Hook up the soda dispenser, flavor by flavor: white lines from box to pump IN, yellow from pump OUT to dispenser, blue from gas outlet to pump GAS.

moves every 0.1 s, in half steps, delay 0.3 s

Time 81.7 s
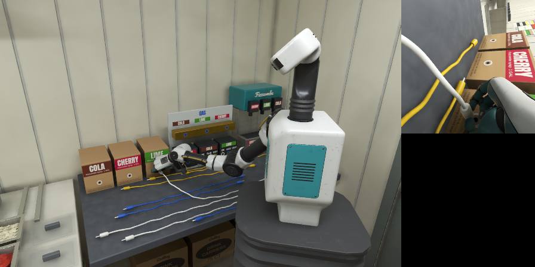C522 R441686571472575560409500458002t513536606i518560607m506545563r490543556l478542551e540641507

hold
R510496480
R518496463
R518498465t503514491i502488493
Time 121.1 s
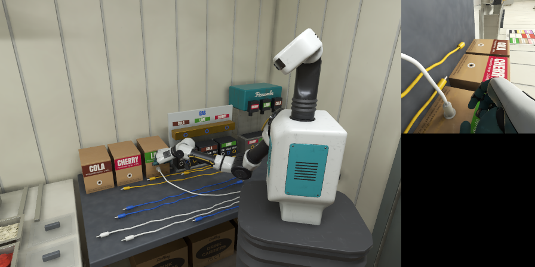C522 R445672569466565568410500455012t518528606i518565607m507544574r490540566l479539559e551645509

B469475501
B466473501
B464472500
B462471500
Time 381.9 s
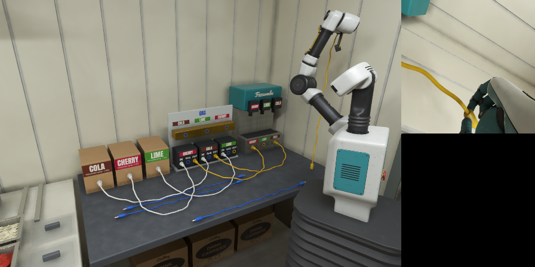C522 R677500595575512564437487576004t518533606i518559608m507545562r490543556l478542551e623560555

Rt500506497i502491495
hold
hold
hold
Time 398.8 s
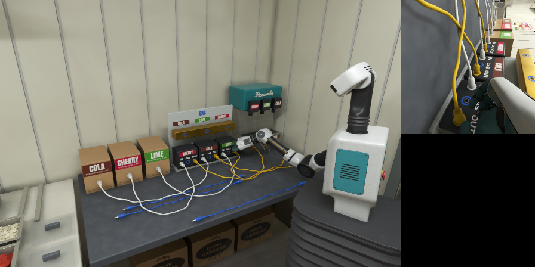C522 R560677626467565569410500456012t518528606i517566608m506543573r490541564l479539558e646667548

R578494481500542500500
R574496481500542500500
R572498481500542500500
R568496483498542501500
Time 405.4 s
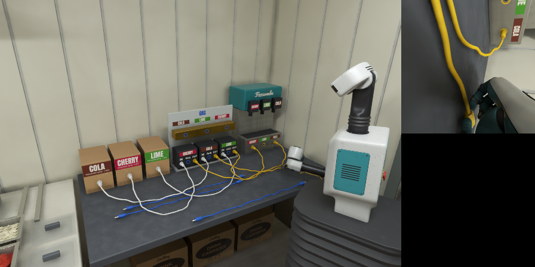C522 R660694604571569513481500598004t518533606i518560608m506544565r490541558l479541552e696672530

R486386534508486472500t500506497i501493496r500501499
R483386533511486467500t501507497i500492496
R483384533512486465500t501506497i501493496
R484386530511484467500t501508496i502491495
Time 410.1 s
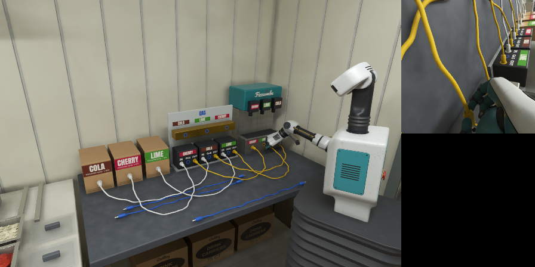C522 R617684650483574565413520455005t518533606i518560608m506545563r490543555l478542551e685646563

R495496504500498500500
R495498504500498500500
R495496504500498500500
R495498504500496500500
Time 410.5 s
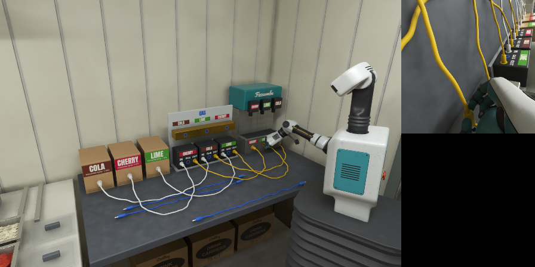C522 R616684651482575564414520453005t518533606i518560608m506545563r490543555l478542551e681647564

R495496506500498500500
R495498506
R495494506
R497496505
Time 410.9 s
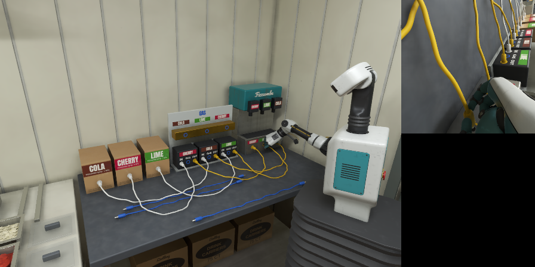C522 R615684653481575563415520451005t518533606i518560608m506545563r490543555l478542551e678647565

R496494508
R497494509t500507497i501491495r500500501
R499496498500500500500t500509496i502489494
Rt500511495i502487493
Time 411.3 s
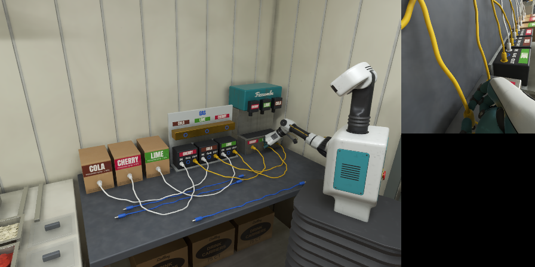C522 R615684654481575563415520451005t518533606i518560608m506545563r490543555l478542551e675647565

R503498495
Rt501512494i503486492
hold
hold
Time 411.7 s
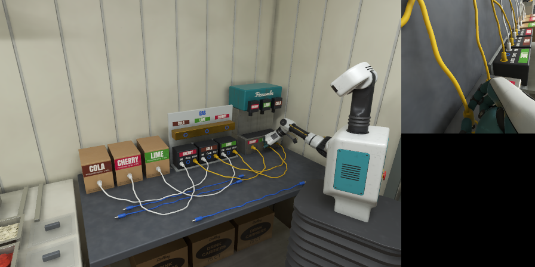C522 R615685655481576563415520451005t518533606i518560608m506545563r490543556l478542551e674647566

R512496479502500499500t500511495i503487493
R520496464t500507497i502491495m500500499r499500499
R519496467
R507494483
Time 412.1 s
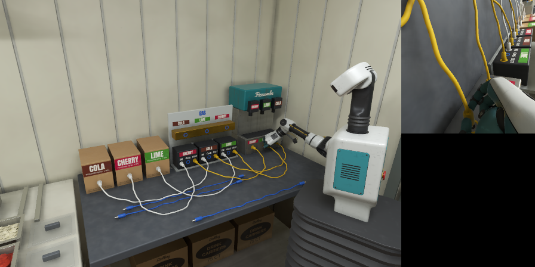C522 R615684655481576563415520451005t518533606i518560608m506545563r490543556l478542551e674647566

hold
hold
hold
hold
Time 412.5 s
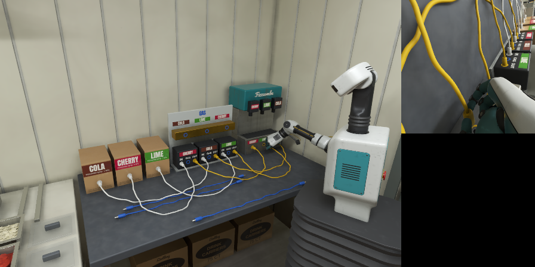C522 R618684650481575563415520451005t518533606i519559608m506545562r489543556l478542551e683646564

R498494501
R497492503
R493494504501502502500
R494494506
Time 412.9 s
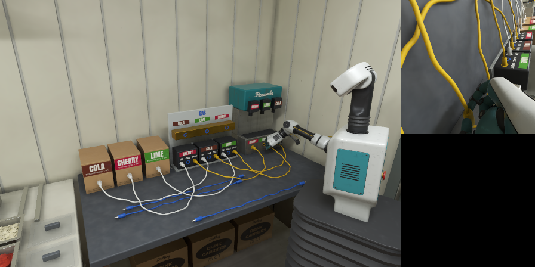C522 R617684650481575563415520451005t518533606i519559608m506545562r489543555l478542551e683646564

R494494506503504501500
R494492506
R495494506
R494492506500502500500
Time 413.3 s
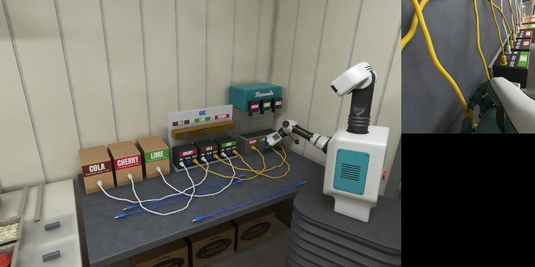C522 R616684651481575563415519452005t518533606i519559608m506545562r489543555l478542551e681647564

R494494506
R495494504
R497494505
R497496505
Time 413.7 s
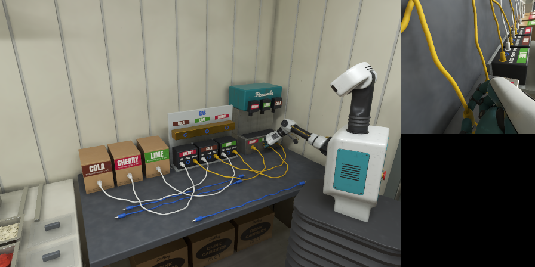C522 R615683653482574564414520453005t518533606i519559608m506545562r489543555l478542551e678647565

R496498508t501508497i501490494m500500501
R499496498t500510496i501489493
Rt500512495i502487492
hold
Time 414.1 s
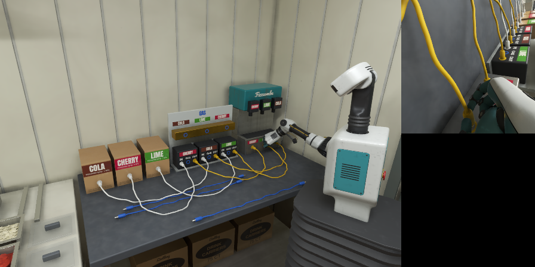C522 R614683655482575564414520453005t518533606i519559608m506545562r489543555l478542551e675647565

hold
hold
hold
R503496495
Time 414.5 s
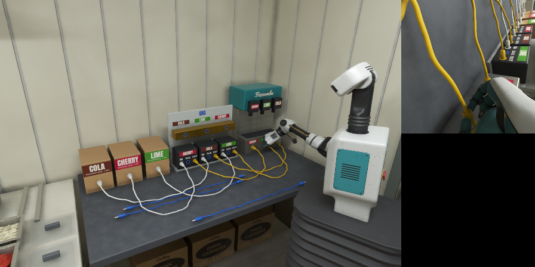C522 R614684655482575564414520454005t519533606i518559608m506545563r489543555l478542551e675647565

R510496480t500515493i503485491
R517496467t500514493
R516494470t500509496i502489494m500500499
Rt500507497i501491494
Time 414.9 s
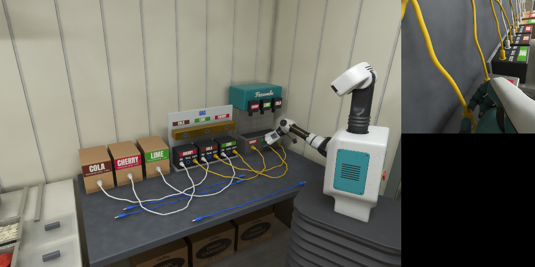C522 R614683655482574564414520454005t519533606i518559608m506545563r489543555l478542551e675647565

hold
hold
Rm500500501
R499498498
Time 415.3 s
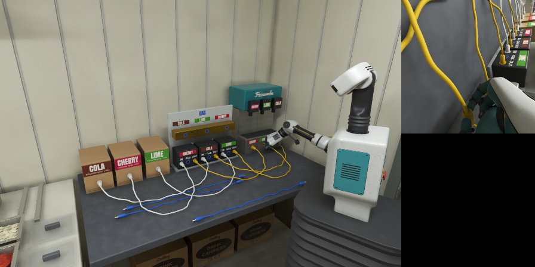C522 R617683650482574564414520454005t518533606i519559608m506545562r489543555l478542551e684646563

R498498501499498498500
R495498504497496499500
R493498504
R493500504498496501500
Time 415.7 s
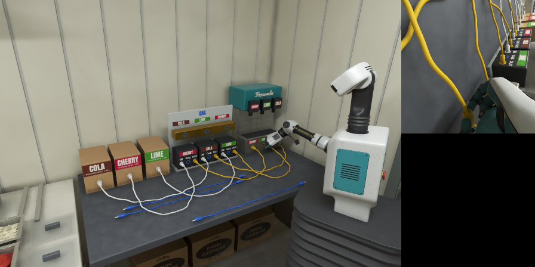C522 R616684650482575564414520454005t518533606i518559608m506545563r489543555l478542551e683646564

R495500504499496498500
R495500504
R495500504499498498500
R495498506
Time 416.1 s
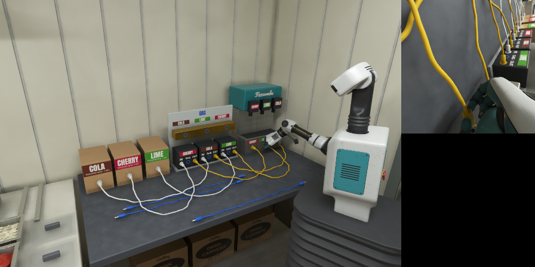C522 R615684652481576563415519451005t518533606i518559608m506545563r489543555l478542551e679647564

R495498506500498500500
R495496506
R495494506
R498494507
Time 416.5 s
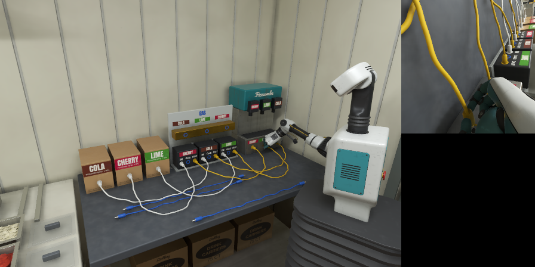C522 R614685653481576562416520450005t518533606i518559608m506545563r489543555l478542551e674647565

R499494511t499509496i502490494
R501496496500500500500t499511495i502487493
R499498492
hold
